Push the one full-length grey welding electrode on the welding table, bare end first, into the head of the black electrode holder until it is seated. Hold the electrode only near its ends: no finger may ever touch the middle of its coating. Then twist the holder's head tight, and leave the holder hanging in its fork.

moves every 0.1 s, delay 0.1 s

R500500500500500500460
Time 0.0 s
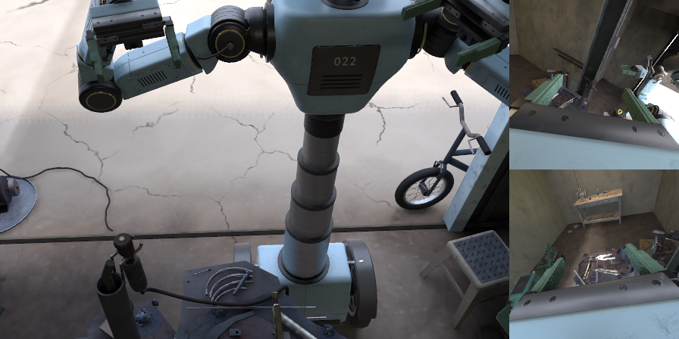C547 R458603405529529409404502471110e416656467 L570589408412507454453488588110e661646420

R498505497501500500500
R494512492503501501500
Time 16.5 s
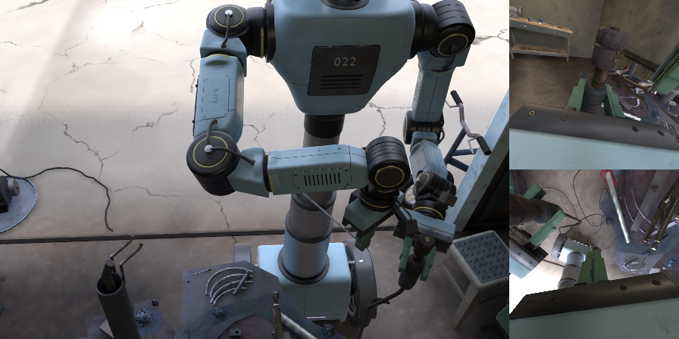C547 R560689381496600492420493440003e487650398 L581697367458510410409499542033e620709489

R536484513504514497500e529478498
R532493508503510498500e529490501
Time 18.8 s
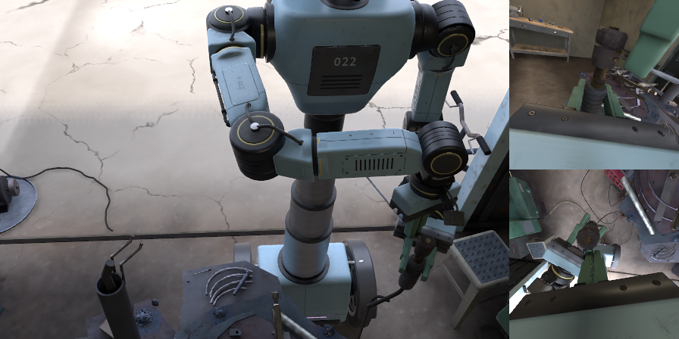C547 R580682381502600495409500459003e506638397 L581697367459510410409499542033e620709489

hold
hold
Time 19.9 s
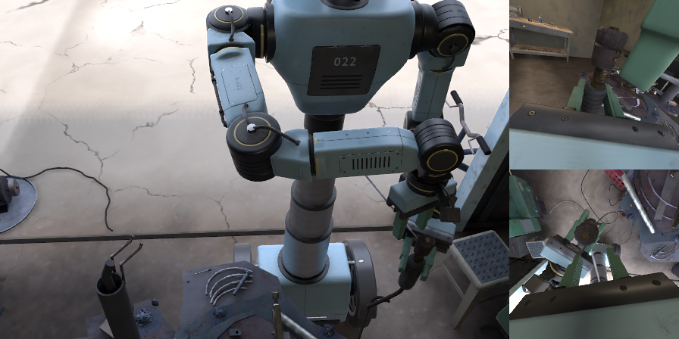C547 R579682383502600495409500459045e505638397 L582697367458510410409499542033e620709489

R503492495501490501500
R505491491502483501500
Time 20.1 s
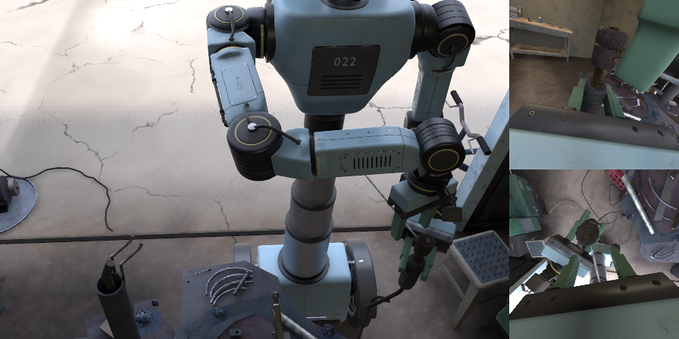C547 R580681382502600495410499457058e506637397 L582697367458510410409499542033e620709489

R506493488502474502500
R507495485502465502500
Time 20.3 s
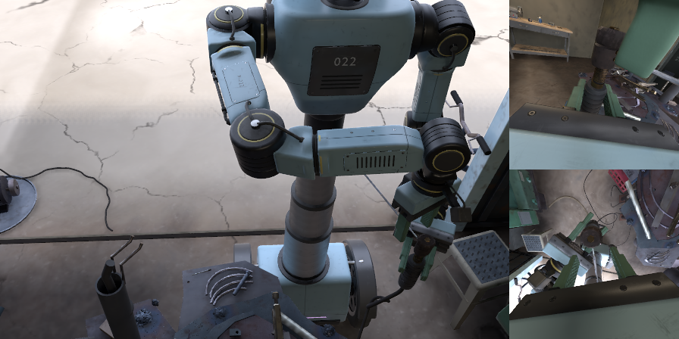C547 R581679380501600497416500446058e507636397 L581697367458510410409499542033e620709489

R507498485502456502500
R506499487501449501500
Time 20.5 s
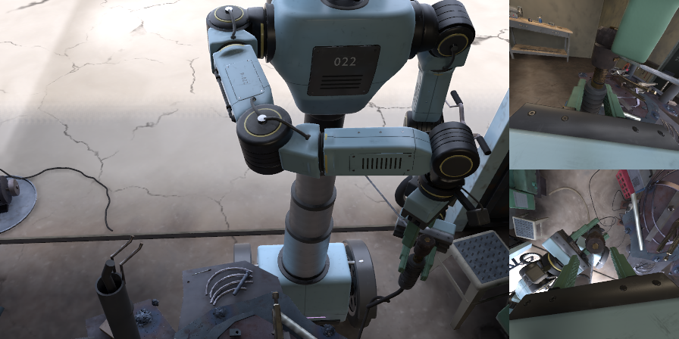C547 R582678377500600499432500427058e510634398 L582697367458510410409499542033e620709489

R504500491500448500500
R502500495500453500500
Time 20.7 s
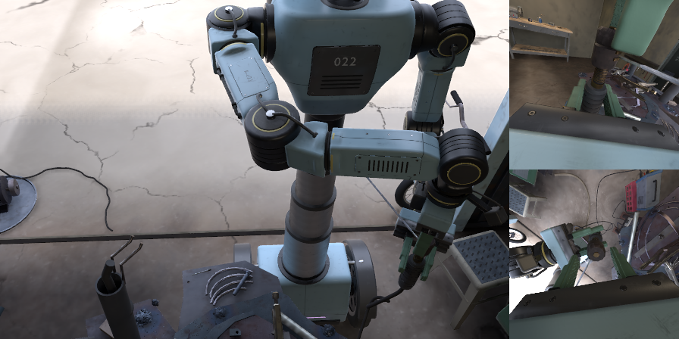C547 R583678374500600500462500407058e513632398 L582697367458510410409499542033e620709489

R501500498500457500500
R501500500500458500500
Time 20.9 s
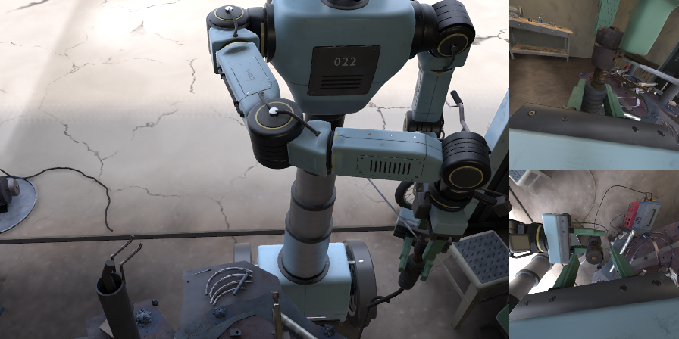C547 R584678373500600500497500400058e514631399 L581697367458510410409499542033e620709489

R500500500499468500460
R500500500499484500460
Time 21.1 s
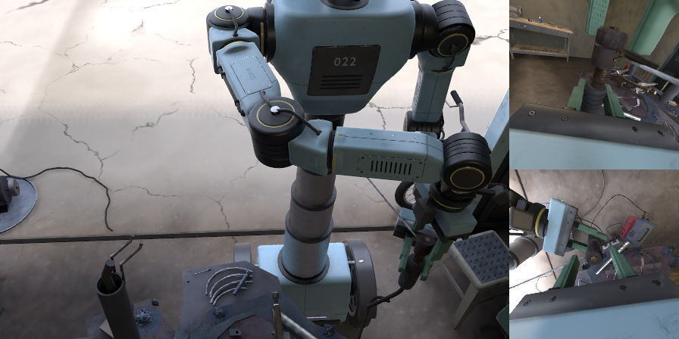C547 R584678373500600500528500404058e514631399 L582697367458510410409499542033e620709489

R500500500500496500460
R500500501500500500460
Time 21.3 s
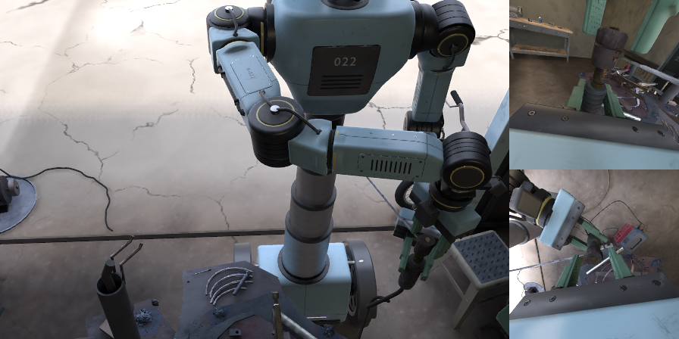C547 R584678373500600499541500409044e514630399 L582697367458510410409499542033e620709489

R500500501500500500469
hold
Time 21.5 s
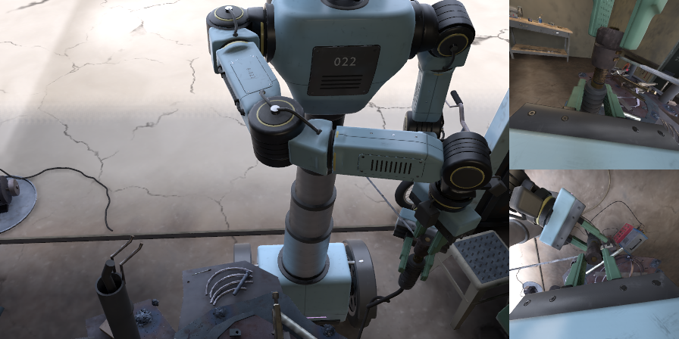C547 R584678373500600500541500409030e514630399 L582697367458510410409499542033e620709489

R500500500500508500500
R500500500500522500500
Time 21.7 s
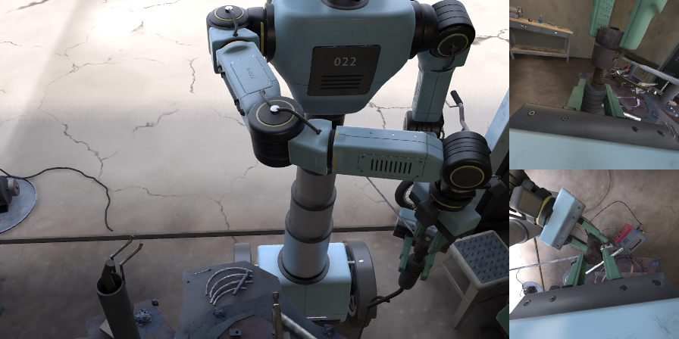C547 R584678373500600500541500409030e514630399 L582697367458510410409499542033e620709489

R500500500500536500500
R500500500500547500500e501506501
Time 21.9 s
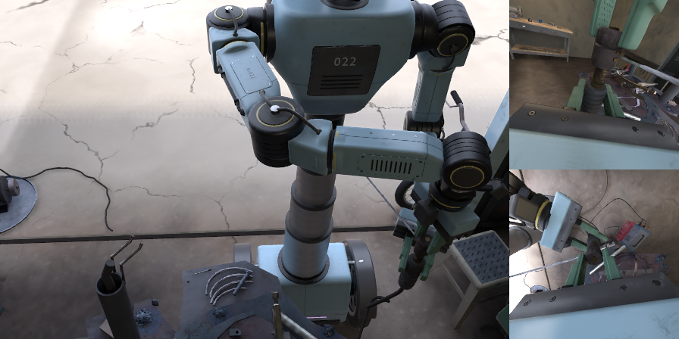C547 R584678373500600500528500404030e514631399 L581697367458510410409499542033e620709489

R500499501500553499500
R500500501500556499500
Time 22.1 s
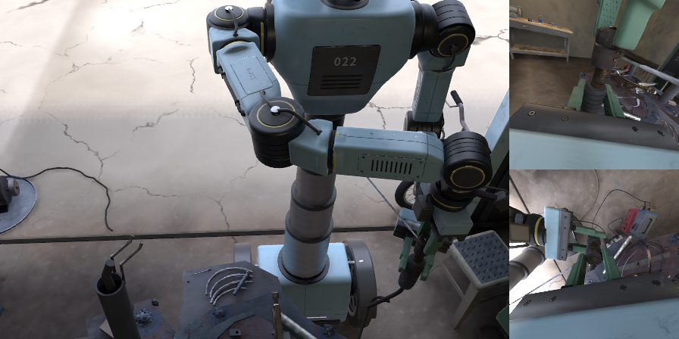C547 R584678373499600500494500400030e515631399 L582697367458510410409499542033e620709489

R500500500500556499500
R500500500500556499500
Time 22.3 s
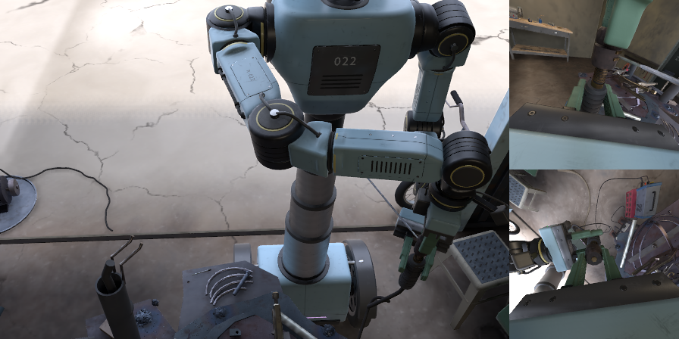C547 R584678373499600499455499411030e515632399 L582697367458510410409499542033e620709489

R500499500500557499500
R500499500500557499500
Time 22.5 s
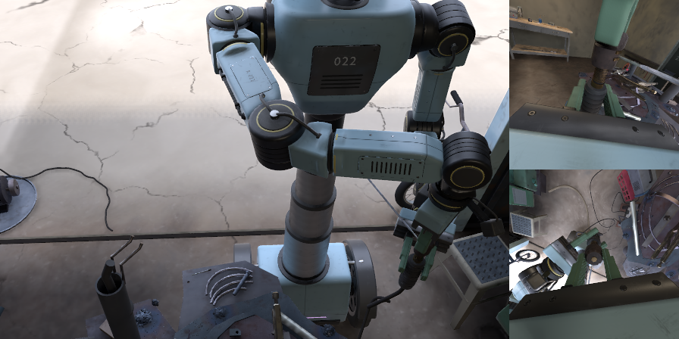C547 R584678373499600500423499436030e515633399 L582697367458511410409499542033e620709489

R500499500500556499500
R501500500500555499500
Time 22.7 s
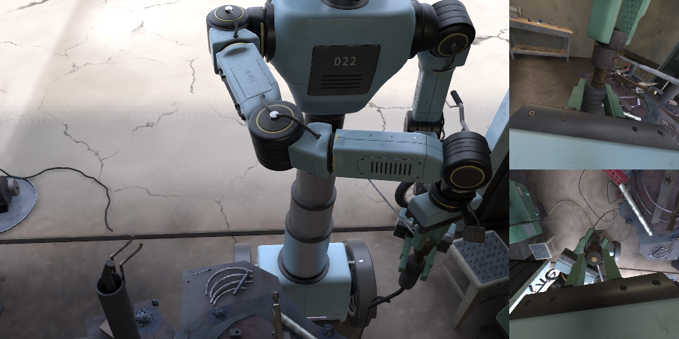C547 R584678373499600500404499473030e515633399 L582697367458511410409500542033e620709489

R501500500500556499500
R501500500500556499500
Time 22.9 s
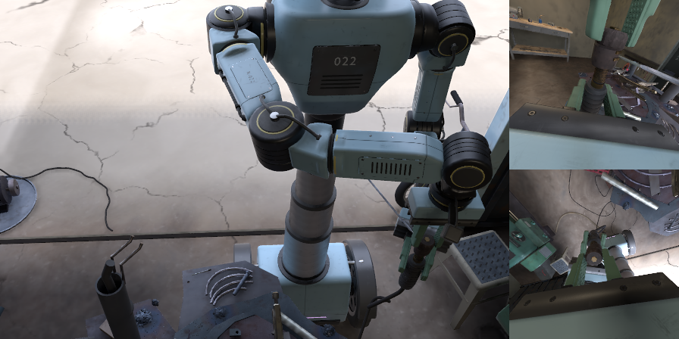C547 R584678373499600500401499513030e515634399 L582697367458510410409500542033e620709489

R500499500499555499500
R500500500499551499500e498498499
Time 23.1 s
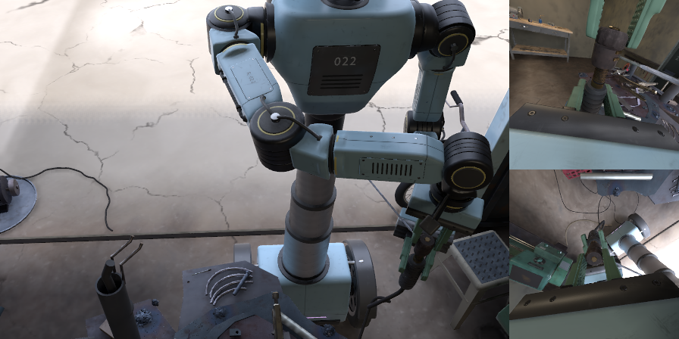C547 R584678373499600500415499552030e516634399 L582697367458510410409499542033e620709489

R500500500499546499500
R500500500499539499500
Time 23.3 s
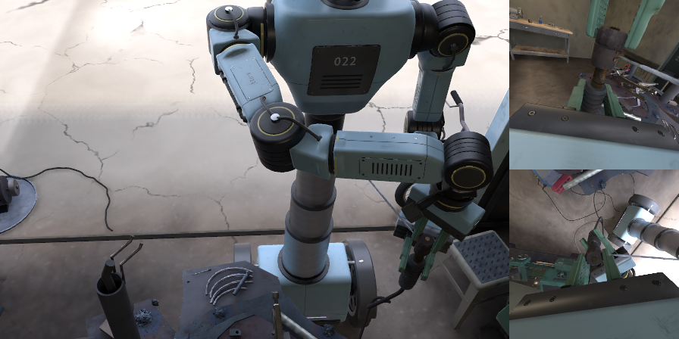C547 R584678373499600500440499580030e515634399 L582697367458510410409500542033e621709489

R500499500500528499500
R500499500500514499500
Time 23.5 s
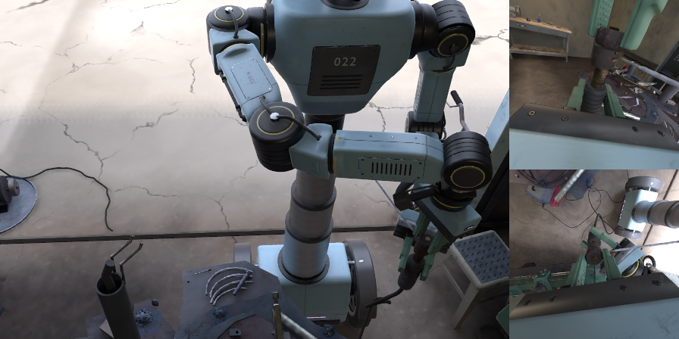C547 R584678373499600500465500594031e515634399 L581697367457510410410499543033e621709488

R500500500500505500500
hold
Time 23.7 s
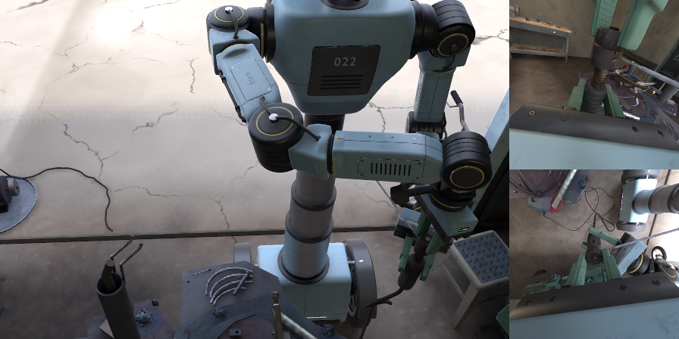C547 R584678373500600500476500597030e515634399 L581697367457510410410499543033e622709488

hold
R500499500500509500500
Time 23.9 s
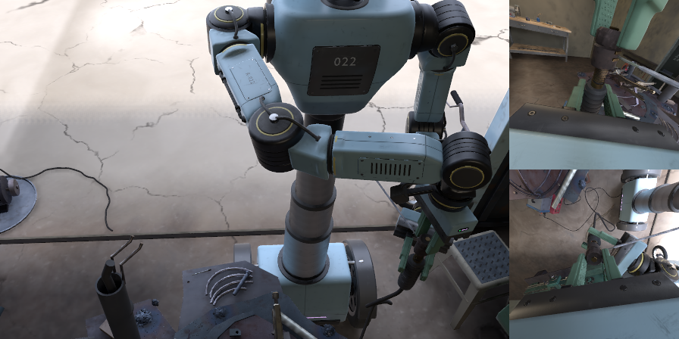C547 R584678373500600500476500597030e515634399 L581697367457510410410499543033e622709488

R500499500500517500500
R500500500500520500500
